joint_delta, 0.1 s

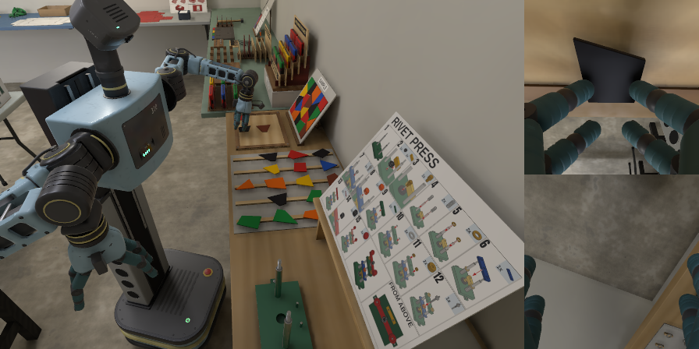R joints 111 113 -81 136 -74 115 164, 249 -402 229, 0 0 -100, 73 68 0, 112, tips 19 -66 131, 19 66 131, -19 66 131, -19 -66 131. L joints 93 117 -105 115 -92 91 -71, 221 508 49, -21 -9 -97, 35 -94 1, 26, tips 18 21 131, 19 -21 131, -19 -17 130, -19 17 130. Torso joints 674. Base. Camera 595 -650 747, -18 76 -63, 97 22 0

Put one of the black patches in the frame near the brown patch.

R500500500500499500500500r500500500 L489499490442490482431485t500497499i500506499m500500500r500500500 B500500500
